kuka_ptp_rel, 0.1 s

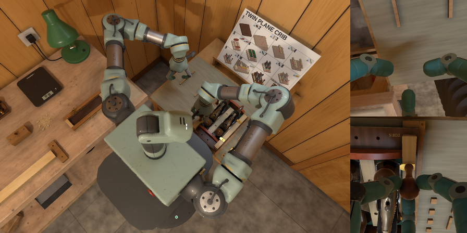R joints 106 -2 -121 111 -102 65 -151, 358 55 117, 0 0 -100, 48 88 0, 22, tips 0 -18 145, 17 10 146, -16 9 145. L joints 97 57 -107 118 -120 94 -37, 427 287 150, 0 0 -100, 34 -94 0, 40, tips 0 28 133, 24 -14 132, -24 -14 133. Torso joints 427. Base. Camera -53 -159 1153, 28 27 -92, 70 -72 0

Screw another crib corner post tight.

R: GRIP(5.1)
R: SET_thumb({thumb_x 0.0, thumb_y 8.6, thumb_z -5.4})
R: SET_index({index_x -10.3, index_y -6.4, index_z -8.4})
R: SET_middle({middle_x 10.4, middle_y -6.3, middle_z -8.4})
L: GRIP(39.9)
